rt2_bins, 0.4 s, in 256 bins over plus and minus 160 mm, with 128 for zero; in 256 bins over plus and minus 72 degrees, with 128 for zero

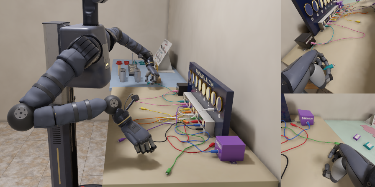R 335 -329 26, 22 26 -94, 77 -64 0, 10, tips 17 29 107, 18 65 107, 7 43 74, -10 40 66, -21 39 59. L 304 600 36, -26 -23 -94, -78 63 6, 0, tips 18 -35 106, 19 -56 108, 7 -43 67, -10 -40 60, -21 -40 54. Base. Camera 375 -1307 558, -6 95 -30, 100 8 2

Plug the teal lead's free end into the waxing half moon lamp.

0 128 128 128 128 128 128 229 128 128 128 128 128 128 128 128 128 128 128 128 128 128 128 155 67 141 137 139 174 255 128 128 128 128 128 128 128 128 127 128 127 126 127 127 126 128 128 128
